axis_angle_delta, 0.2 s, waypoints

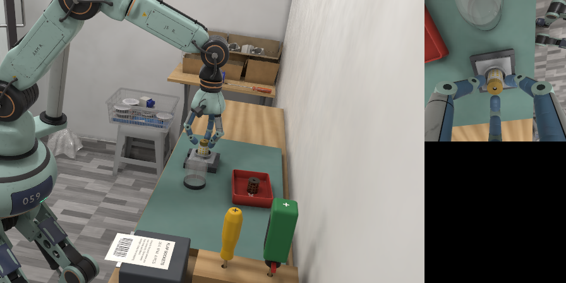R 468 239 99, 1 0 -100, -96 28 -1, 35, tips 0 -26 147, 23 13 146, -22 13 146. Base. Camera 980 -694 606, -42 80 -43, 85 51 12

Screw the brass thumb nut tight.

position: 0.0 0.0 0.0; rotation: 0.00 0.00 1.00 26.8; gripper: 3.6; thumb: 0.0 0.1 0.0; index: 0.0 0.0 0.0; middle: 0.0 0.0 0.0
base: 0.0 0.0 0.0
